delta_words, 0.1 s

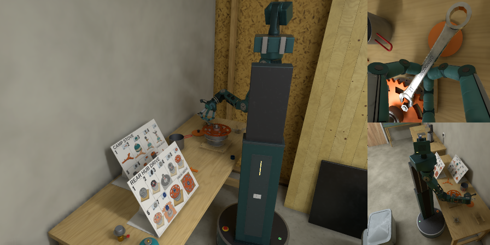R 147 856 1882, -38 92 -12, 81 39 44, 9, tips 0 -23 138, 6 4 135, -7 4 136. Base. Camera 996, -1 42 91, 100 2 0

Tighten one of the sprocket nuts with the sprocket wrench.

R right 1 tipnear 1 tipleft 2 close 9t500506496i495498497m505498497 B500500500
